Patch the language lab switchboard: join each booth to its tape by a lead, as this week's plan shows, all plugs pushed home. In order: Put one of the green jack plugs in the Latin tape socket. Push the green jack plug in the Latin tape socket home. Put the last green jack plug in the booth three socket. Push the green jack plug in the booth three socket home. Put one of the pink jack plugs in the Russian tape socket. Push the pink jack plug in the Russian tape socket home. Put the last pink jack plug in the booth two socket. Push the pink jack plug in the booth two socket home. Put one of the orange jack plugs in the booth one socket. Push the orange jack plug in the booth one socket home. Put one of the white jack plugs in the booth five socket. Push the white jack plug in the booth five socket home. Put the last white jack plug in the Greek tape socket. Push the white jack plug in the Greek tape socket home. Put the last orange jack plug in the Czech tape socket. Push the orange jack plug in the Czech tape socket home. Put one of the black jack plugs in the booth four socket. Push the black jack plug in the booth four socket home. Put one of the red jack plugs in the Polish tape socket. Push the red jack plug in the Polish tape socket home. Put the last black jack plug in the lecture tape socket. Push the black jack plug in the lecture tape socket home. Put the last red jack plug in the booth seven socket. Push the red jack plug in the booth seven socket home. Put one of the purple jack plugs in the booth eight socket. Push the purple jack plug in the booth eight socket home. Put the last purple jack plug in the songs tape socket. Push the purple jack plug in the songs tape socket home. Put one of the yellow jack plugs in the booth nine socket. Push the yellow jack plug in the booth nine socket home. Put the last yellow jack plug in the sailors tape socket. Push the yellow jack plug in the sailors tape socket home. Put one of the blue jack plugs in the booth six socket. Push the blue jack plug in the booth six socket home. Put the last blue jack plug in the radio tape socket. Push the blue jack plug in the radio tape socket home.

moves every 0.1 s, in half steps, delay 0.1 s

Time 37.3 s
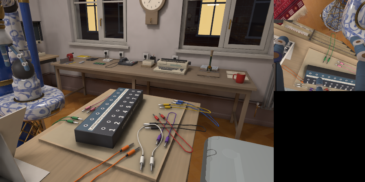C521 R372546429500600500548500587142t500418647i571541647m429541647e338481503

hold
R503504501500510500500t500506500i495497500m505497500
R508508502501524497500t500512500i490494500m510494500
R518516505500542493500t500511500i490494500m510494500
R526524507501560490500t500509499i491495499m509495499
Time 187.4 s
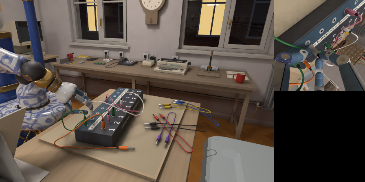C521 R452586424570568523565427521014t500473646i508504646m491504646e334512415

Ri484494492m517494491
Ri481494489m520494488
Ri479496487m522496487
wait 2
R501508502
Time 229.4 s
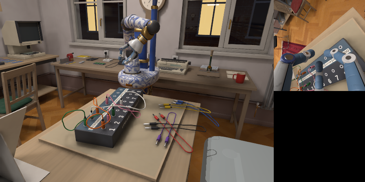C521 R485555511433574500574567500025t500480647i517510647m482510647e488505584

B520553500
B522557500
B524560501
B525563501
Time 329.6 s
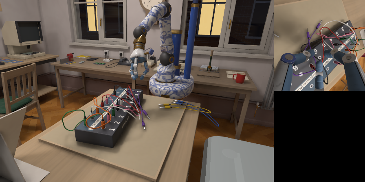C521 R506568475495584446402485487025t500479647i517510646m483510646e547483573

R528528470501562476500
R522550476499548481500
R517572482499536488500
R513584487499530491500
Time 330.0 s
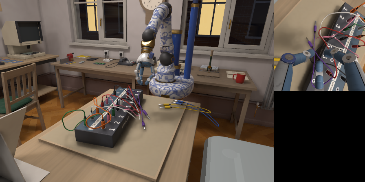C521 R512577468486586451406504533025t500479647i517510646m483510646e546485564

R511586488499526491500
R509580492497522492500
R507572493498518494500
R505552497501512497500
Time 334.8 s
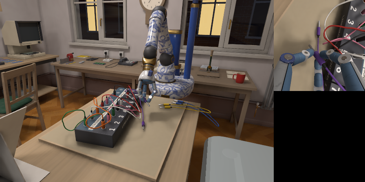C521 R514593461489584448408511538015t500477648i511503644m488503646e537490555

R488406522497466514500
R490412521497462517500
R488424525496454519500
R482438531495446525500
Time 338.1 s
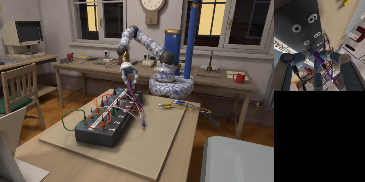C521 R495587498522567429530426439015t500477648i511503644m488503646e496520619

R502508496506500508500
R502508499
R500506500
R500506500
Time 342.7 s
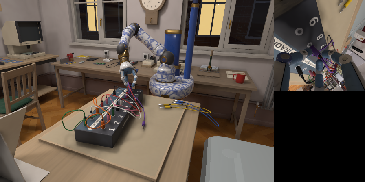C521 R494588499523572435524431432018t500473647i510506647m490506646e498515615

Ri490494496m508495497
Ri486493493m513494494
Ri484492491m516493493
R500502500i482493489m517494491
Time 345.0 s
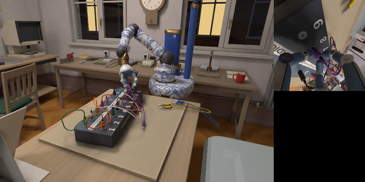C521 R494592499523572434524431432025t500477646i517510646m483510646e496517614

R497490507i501500500m499500500
R494486513i497499500m503499500
R492474524
R489464534
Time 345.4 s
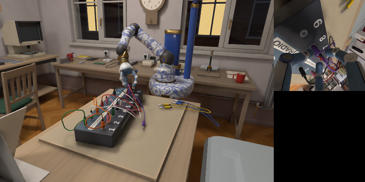C521 R493589502522572435524431432030t500478646i521511647m480511646e498516616

R488458539
R487460535
R493476522
R497492507
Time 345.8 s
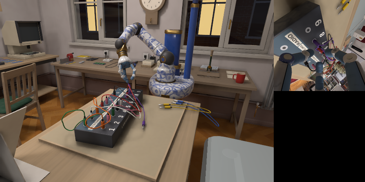C521 R491581509522572435524431432029t500478647i520511647m481511646e503515624

hold
hold
R504490492497492509500t500502500i498499500m502499500
R509476482494482523500t500504499i495497498m505497498
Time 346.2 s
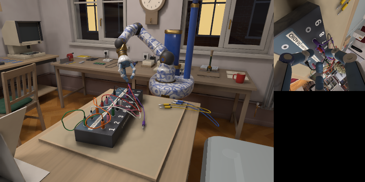C521 R491579509522572434527431433028t500478646i519511647m481511646e504515625

R515460468489470538500t500501500i498499500m501499500
R518450459487460549500t500504499i494497498m505497498
R523456451487456557500t500499501i501501501m499501501
R527470443488454561500
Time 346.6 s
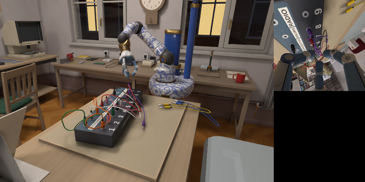C521 R494571502516573434560440448020t500481646i515509646m485509645e504513622

R530488437488452561500
R531502434490452562500t500499500
R532508433493452562500
R532510433495454561500
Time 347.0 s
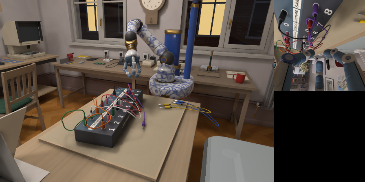C521 R501570486505573432597480485024t500479647i517510647m483510646e503506608

R531510431496454563500
R531510431499452563500
R531512431500454562500
R532512433500454562500
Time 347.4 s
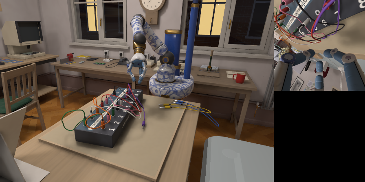C521 R507572473497573432596520517024t500479647i517510647m483510646e506501595

R532510433503454563500e543472416
R529512435506456563500e538482417
R525524440507460558500
R523538448506466549500
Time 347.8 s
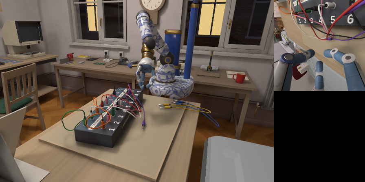C521 R514576457486571431562561550024t500479647i517510647m483510646e515495573

R517558460507474539500e500518431
R512574471506480530500e474536436
R508584476505484526500e463550438
R510586479506484523500e462558439
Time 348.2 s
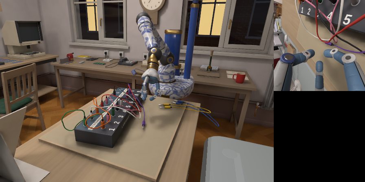C521 R517591450480570431535570562024t500479647i517510647m483510646e511502558

R509582482505486518500
R506570487503490515500
R504550492501494509500
R502532496501498504500
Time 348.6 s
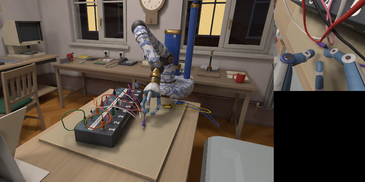C521 R518605446478569431522572566024t500479647i517510647m483510646e506511550

R500514500
hold
hold
R500500500
R499500498
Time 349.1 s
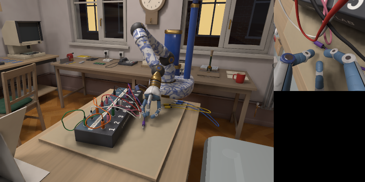C521 R519607446478569431521572566024t500479647i517510647m483510646e505514547

R492500488
R486502478
R482502473
R481502474
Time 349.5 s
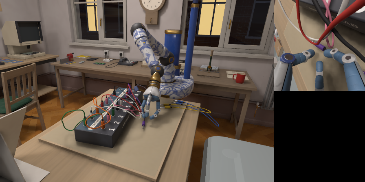C521 R516608443478569431521572566024t500479647i517510647m483510646e505515545

R483500475
R483502475
R490508485
R497516495
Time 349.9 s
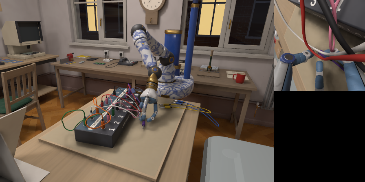C521 R513608437478569432521572566024t500479647i517510647m483510646e505517543

R498516501e488518496
R500514500e488516496
R500512500
R500510500
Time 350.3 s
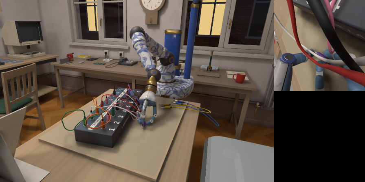C521 R513612437478569431521572566024t500479647i517509646m483510646e503520542

Rm499501501
Ri501503501m499503501
R499506498i501504501
Ri501505501m498504502
Ri490497501m510497501
Ri484494495m515494495
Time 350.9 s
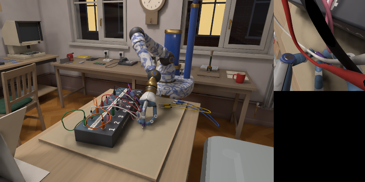C521 R513612438478569431521572566023t500479647i517507646m483507646e503521542

hold
Ri490500495m510499495
Ri491502496m510501496
hold
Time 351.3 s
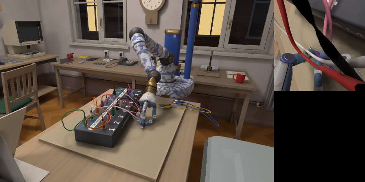C521 R513613437478569431521572566015t500479647i513503646m487503646e503521542

hold
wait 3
R502498506
R503492512
R505484518
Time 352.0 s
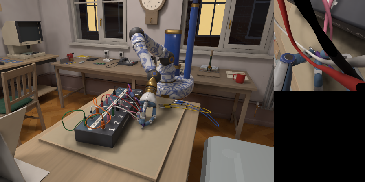C521 R513613438478569431521572566016t500479647i513505646m488504646e503520542

R506476520
R502462518498504494500
R496446515498508489500
R488430515497514481500e517452544
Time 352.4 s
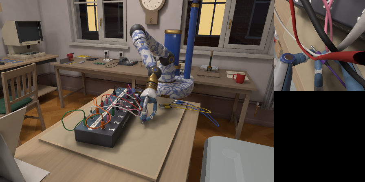C521 R514606442478569431525572565016t500479647i513507646m488504646e505513548

R486418514495518474500e521448553
R478410514493520471500e529446555
R478408514492522469500e528450556
R478408514493522468500e513466556
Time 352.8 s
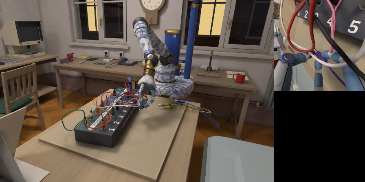C521 R511591445482570431543569558016t500479647i513507646m488504646e509504557

R477414516495522467500e493484555
R472426519493528461500e476502554
R468440524493534454500e468512553
R463458527494538444500e463520549
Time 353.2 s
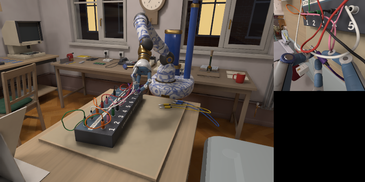C521 R505570449487571431573554542016t500479647i513507646m488504646e507501572

R459472529494542437500e461524545
R456478532495546434500e462528544
R454480533499548433500
R454482533502546434500
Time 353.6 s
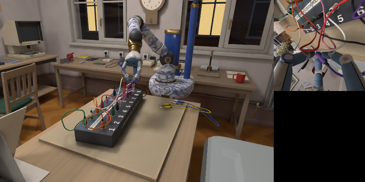C521 R498565455497571430597519515016t500479647i513507646m488504646e501504579

R454482533502546434500
R449488539505546435500
R443494545507546435500
R438500548510546436500
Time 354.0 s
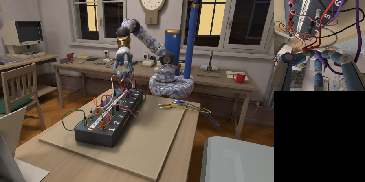C521 R486561464509571431590465476016t500479647i513507646m488504646e495511589

R434502549512546435500
R436506548513546436500
R441512544514542442500
R456526534512534453500
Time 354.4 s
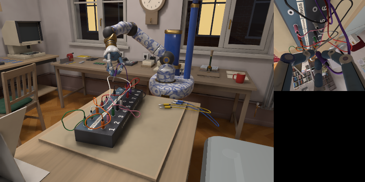C521 R472561475520570432550433446016t500479647i513507646m488504646e492516593

R469544523510524465500
R487564509507516478500
R500576500505508489500
R505574497504504495500
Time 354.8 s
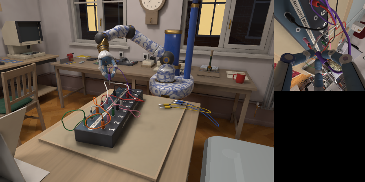C521 R467570479525569432525428435016t500479647i513507646m488504646e489520593

R505564497502504496500
R503544498501502497500
R503524501
hold
